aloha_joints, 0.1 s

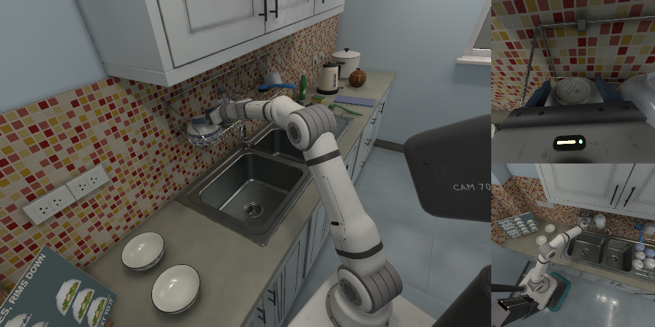R joints 15 34 75 90 35 79, 856 -82 1182, 90 35 -27, 36 -93 0, 89. Torso joints 446. Base. Camera -4 398 1630, 63 -50 -59, -67 -74 -8
[0.261, 0.591, 1.311, 1.570, 0.603, 1.376, 0.81, 0.446, 0.000, 0.000, 0.000]

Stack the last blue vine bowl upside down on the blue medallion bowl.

[0.273, 0.556, 1.354, 1.578, 0.614, 1.362, 0.81, 0.446, 0.000, 0.000, 0.000]
